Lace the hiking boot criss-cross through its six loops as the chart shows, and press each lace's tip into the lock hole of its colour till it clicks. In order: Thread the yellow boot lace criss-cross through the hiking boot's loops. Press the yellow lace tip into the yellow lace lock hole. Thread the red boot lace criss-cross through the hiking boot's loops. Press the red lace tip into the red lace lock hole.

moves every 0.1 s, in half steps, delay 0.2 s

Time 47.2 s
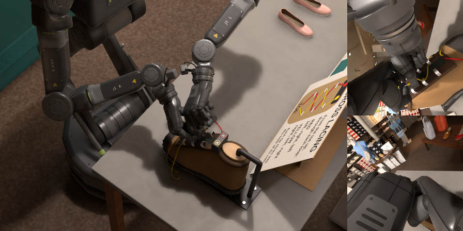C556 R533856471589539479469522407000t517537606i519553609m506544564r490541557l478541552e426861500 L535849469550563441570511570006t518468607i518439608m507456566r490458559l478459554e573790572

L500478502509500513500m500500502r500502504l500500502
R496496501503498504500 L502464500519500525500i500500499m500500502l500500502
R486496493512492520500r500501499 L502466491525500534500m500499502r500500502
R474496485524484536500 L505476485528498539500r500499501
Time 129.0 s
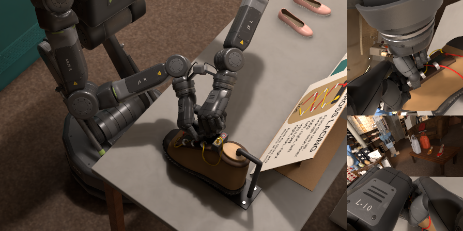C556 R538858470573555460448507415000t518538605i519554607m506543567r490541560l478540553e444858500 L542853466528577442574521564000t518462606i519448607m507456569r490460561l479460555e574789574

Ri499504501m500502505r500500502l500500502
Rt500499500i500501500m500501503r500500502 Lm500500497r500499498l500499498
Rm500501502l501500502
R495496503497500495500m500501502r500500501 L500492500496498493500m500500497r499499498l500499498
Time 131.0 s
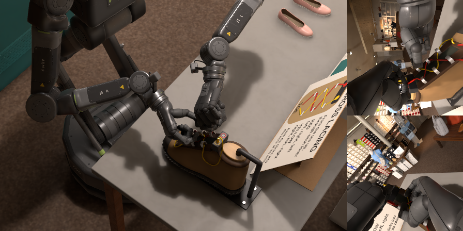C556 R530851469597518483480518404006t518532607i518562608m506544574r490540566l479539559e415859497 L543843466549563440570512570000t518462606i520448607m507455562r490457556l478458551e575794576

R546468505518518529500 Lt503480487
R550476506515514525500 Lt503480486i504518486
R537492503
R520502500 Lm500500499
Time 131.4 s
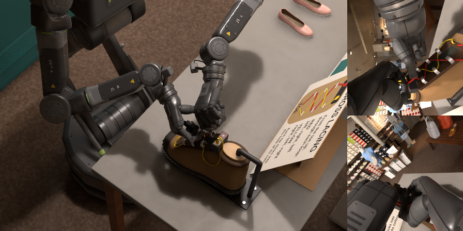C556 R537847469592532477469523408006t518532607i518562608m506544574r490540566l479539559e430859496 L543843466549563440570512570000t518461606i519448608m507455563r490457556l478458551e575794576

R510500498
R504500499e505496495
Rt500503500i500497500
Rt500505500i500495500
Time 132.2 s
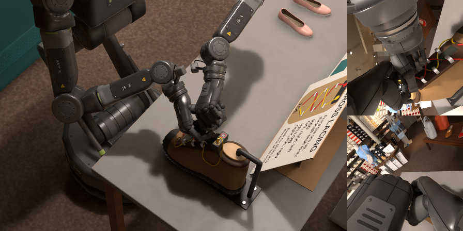C556 R540848468591534477468523408000t518535607i518557608m506544574r490540566l479539559e434858496 L543843466549563440570512570000t518461606i519448608m507455562r490457556l478458551e575795576

Rt500502499i500498499
Rt501510495i501493495m500500498r500500498l500500498
Rt502517491i503487490m500500497r500500497l501500497
Rt503520488i504483487m500500497r500500497
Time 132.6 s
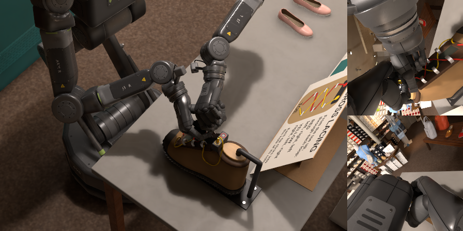C556 R540848468591534477468523408000t518536606i519553607m506544574r490540566l478539559e434858496 L543843466549563440570512570000t518461606i519448608m507455562r490457556l478458551e575794576

Rm500500497r500500497l501501497 Lt502485490i503515489
Rt503519488i504483488m500500497r500500497 Lt501494497i501506497
Rm500500497r500500497l500500498 Lt500501500i500499500
Rm500500497r500500497l500500498 Lt500501500
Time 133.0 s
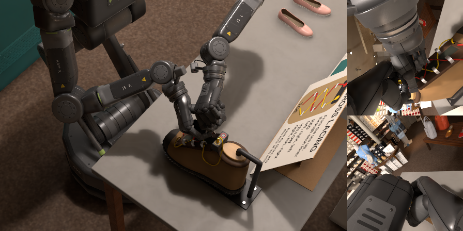C556 R540848468591534477468523408000t518538605i519552607m506544570r490540562l479540555e434858496 L542843466549563440570512570000t518461606i519448608m507455562r490457556l478458551e575795576

Rm500500497l500500498 Lt500502500i500498500
Rm500500497r500501497l500501498 Lt500503500i500497500
Lt500506501i499492500m500501502r500501501l500501501
Rm500500497l500501499 Lt500507500i499491499m500501506r500501502l500500503
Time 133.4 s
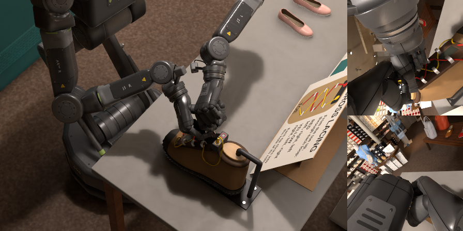C556 R540848468591534477468523408000t517538606i519551607m507544566r490540558l479540553e434858496 L543843466549563440570512570000t518464606i519446608m507455562r490457556l478458551e575794576

Rm500501498r500501499l500501499 Lt500503500i499493500m499500507r500502506l500501504
Lt499500500i499498500m499500506r500501504l501502506
L498494502500502502500m500500505l501502504
Rr499501499 L498480502509502513500i500501500m500501504r500500502l500500502
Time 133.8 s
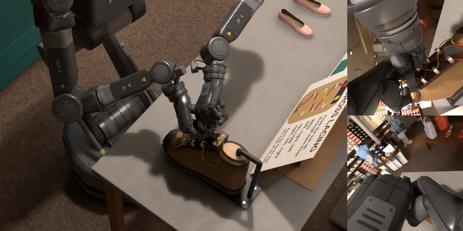C556 R540848468591534477468523408000t518538605i519551607m507545563r490542557l478542551e434858496 L543843466549563440570512570007t518468606i518437608m506456569r490459561l478459556e575794576

L505464503517500523500l500500502
L524462518517500523500m500500502r500500502e502404512
Re500500500 L546476536514500520500i500501500r500500502e508416531
L561486549513500516500r500500502l501501501e510424541
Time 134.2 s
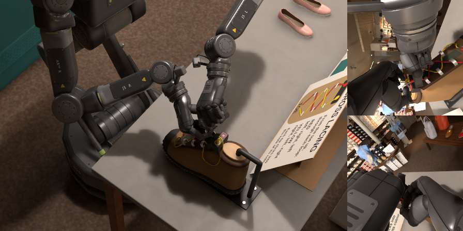C556 R540848468591534477468523408000t518539605i519551607m507545563r490542556l478542551e434858496 L544839467541573445569514571006t517468606i518437608m506457573r490459563l478460559e575783576

L561488547511500514500r500500502e504424538
L539490531
L515494513503500504500
hold
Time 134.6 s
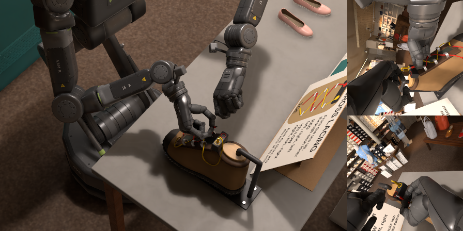C556 R540848469591534477468523408000t518539605i519551607m507545563r490542556l478542551e434858496 L555837475534580450568516572006t517468606i518438608m506457574r490459565l479461560e577770583

L498498500r500501501
hold
hold
hold
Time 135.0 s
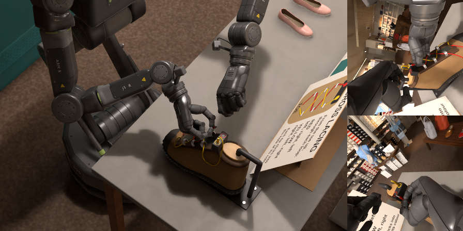C556 R540848468591534477468523408000t518539605i519551607m507545563r490542556l478542551e434858496 L555837475534580451568515572006t517468606i518438608m506457574r490460567l479461560e576768583

hold
L496498503
hold
hold
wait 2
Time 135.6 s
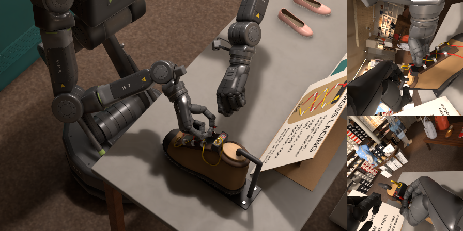C556 R540848468591534477468523408000t518539605i519551607m507545563r490542556l478542551e434858496 L554837475534580451568515572006t517468606i518438608m506457574r490460567l479461560e576769583

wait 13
R502484500486508493500 L508488470487508497500
R505470497470516484500 L516480438474518493500
R510462498463520477500e518508517 L522476418465526491500
R509460496463518479500 L520474420465526491500
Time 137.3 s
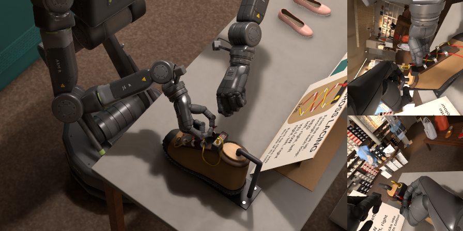C556 R540846468591530472466519408000t518539605i519551607m507545563r490542556l478542551e435859498 L555835471533577446570518569006t517468606i518438608m506457574r490460567l479461560e575770581

R506458499475512487500 L516478438472520493500
R504454499 L512484457481514496500
R504438499 L510484461481512496500e491532475
R505422497500500498500 L513482452478514494500e490548469
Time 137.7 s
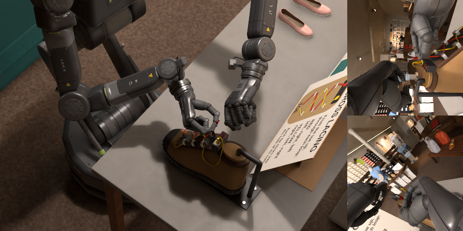C556 R542838466590512458458504410000t518539605i519551607m507545563r490542556l478542551e439859499 L559831456527563427581526552006t517468606i518438608m506457574r490460567l479461560e570771572

R507416496e536478478 L514484446476516495500e485560466
R507414494e540470477 L515482446476516495500e478562462
R507408494e543466479 L512484457481514496500e476552464
R507410496e549466480 L508490470485510497500e478542470
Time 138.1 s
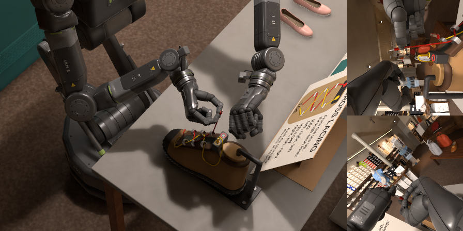C556 R544824466590511458457504410000t518539605i519551607m507545563r490542556l478542551e446855496 L562828446521551416587530540006t517468606i518438608m506457574r490460567l479461560e567781565

R507402496e553462479 L503492485e486526482
R507402496e555456481
R507406494e551456481
R507418496e546458485
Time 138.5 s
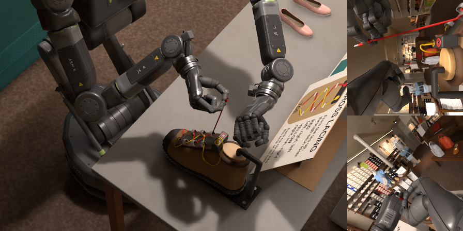C556 R545806464590511458457504410000t518539605i519551607m507545563r490542556l478542551e456848492 L563826440516543411589531532006t517468606i518438608m506457574r490460567l479461560e565787562

R505440497e533468489
R502464502498498502500e519478492
R501490504494494509500e498490488
R500510508486488519500e478498482
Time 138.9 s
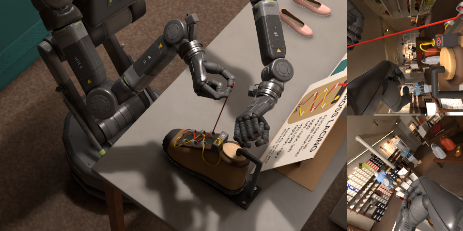C556 R547792463590511458458504410000t518539605i519551607m507545563r490542556l478542551e463841489 L563826440517543411589531532006t517468606i518438608m506457574r490460567l479461560e565787562

R501524514476482533500e461498471
R502536520468476545500e452492463
R504540522463472550500e446486458
R504542522464470552500e449480459
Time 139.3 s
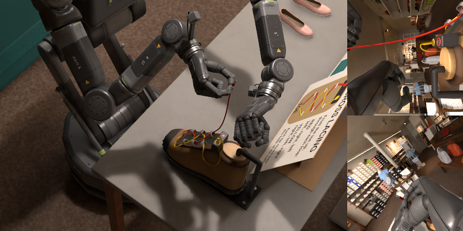C556 R548795465591522464467487407000t518539605i519551607m507545563r490542556l478542551e457840484 L563826440517543411589531532006t517468606i518438608m506457574r490460567l479461560e565787562

R504540522466470552500e456474462
R505540524466470552500e462470463
R505540524464472552500e468466466
R505540524464472552500e475464468
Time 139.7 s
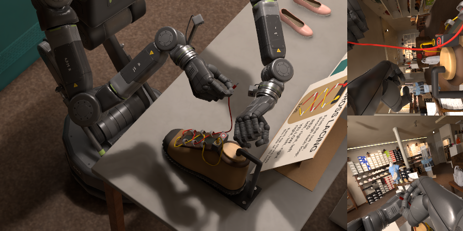C556 R548804469585546474495457410000t518539605i519551607m507545563r490542556l478542551e448835476 L563826440517543411589531532006t517468606i518438608m506457574r490460567l479461560e565787562

R507540523464470552500e482460471
R507542523466470552500e489460474
R507540523465472550500e495460476
R507538523465472550500e502458479
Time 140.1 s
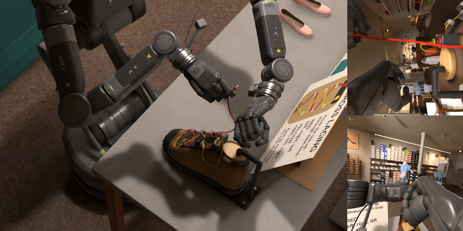C556 R549814474569568474531441425000t518539605i519551607m507545563r490542556l478542551e444828471 L563826440517543411589531532006t517468606i518438608m506457574r490460567l479461560e565787562

R505534515458474545500e500462482
R504528507453474538500e492466483
R499522496444474528500e480472484
R495516487439474521500
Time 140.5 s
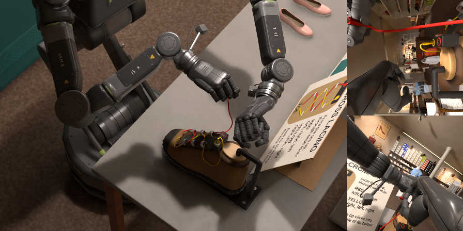C556 R550822476550579465562439451000t518539605i519551607m507545563r490542556l478542551e444821467 L563826440517543411589531532006t517468606i518438608m506457574r490460567l479461560e565787562

R494514481436474517500
R494512481436474515500
R494514481436472515500
R494514481436472515500
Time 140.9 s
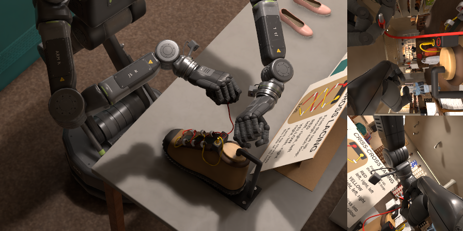C556 R549825472547567443577437490000t518539605i519551607m507545563r490542556l478542551e437817464 L563826440517543411589531532006t517468606i518438608m506457574r490460567l479461560e565787562

R496512480436472515500e465476489
R496514480436474515500e467474488
R494516481436474515500
R494516481436474515500
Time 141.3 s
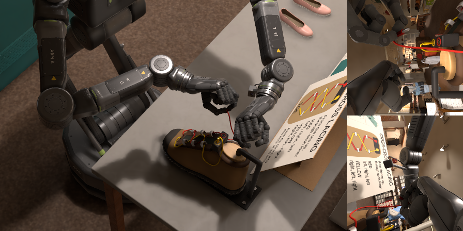C556 R548827468554543427581450531000t518539605i519551607m507545563r490542556l478542551e430813462 L563826440517543411589531532006t517468606i518438608m506457574r490460567l479461560e565787562

R494516479436474515500
R494516481438474515500
R495520485448478515500
R496524491461484510500
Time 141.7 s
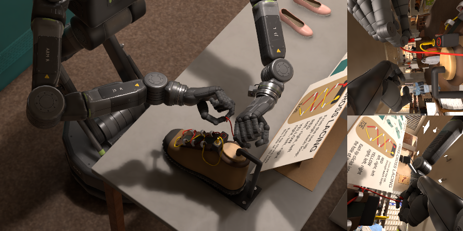C556 R548830463564515425576479561000t518539605i519551607m507545563r490542556l478542551e424810461 L563826440517543411589531532006t517468606i518438608m506457574r490460567l479461560e565787562

R499524496479490506500t502517489i504483486r500501500
R500522500
R500512502
hold
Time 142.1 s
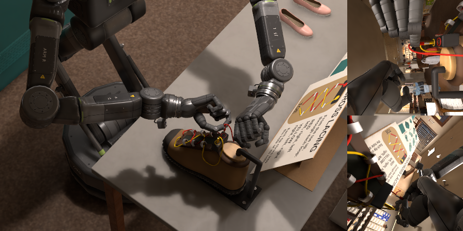C556 R547835461571502430570499571000t518539605i519551607m507545563r490543556l478542551e422812461 L563826440517543411589531532006t517468606i518438608m506457574r490460567l479461560e565787562

hold
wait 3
R501496504 L500496502
hold
L501496504
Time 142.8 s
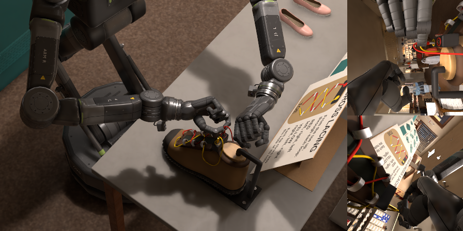C556 R547836461571503430570499571000t518538605i519551607m507545563r490543556l478542551e422813462 L563826440517543411589531532006t517468606i518438608m506457574r490460567l479461560e565787562

hold
hold
R499502504506500499500
R498506502510500500500
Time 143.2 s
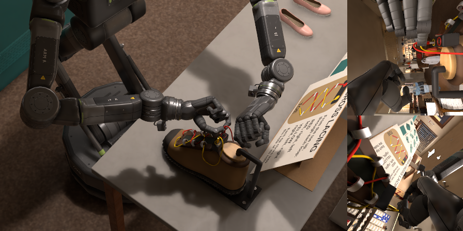C556 R547836461571503430570499571000t518538605i519551607m507545563r490543556l478542551e422813462 L563825440517543411589531532006t517468606i518438608m506457574r490460567l479461560e565786562

R498508500508500500500e502498500
R500506500504500501500e504496499
R500506502
R501506504
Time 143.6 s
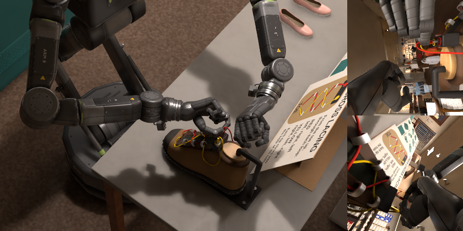C556 R547837461571506430570495571000t518538605i519551607m507545563r490543556l478542551e422813462 L563825440517543411589531532006t517468606i518438608m506457574r490460567l479461560e565786562

R501506504
R500506502 L500498502
hold
R500504502
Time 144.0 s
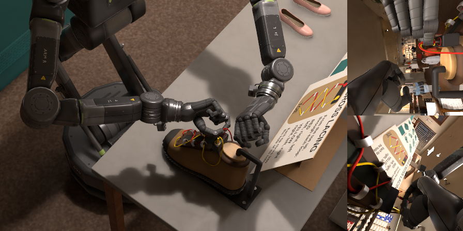C556 R547839461571507430570495571000t518538605i519551607m507545563r490543556l478542551e422814462 L563825440517543411589531532006t517468606i518438608m506457574r490460567l479461560e565787562

hold
hold
hold
R499506504
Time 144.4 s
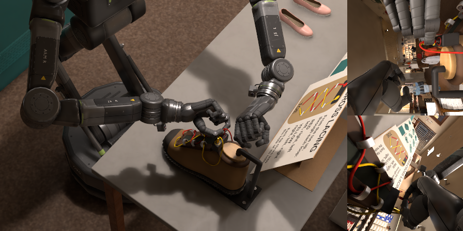C556 R547839461571507430570495571000t518538605i519551607m507545563r490543556l478542551e422814462 L563826440517543411589531532006t517468606i518438608m506457574r490460567l479461560e564787561

R499510504
R499514504
R499516504
R499520504
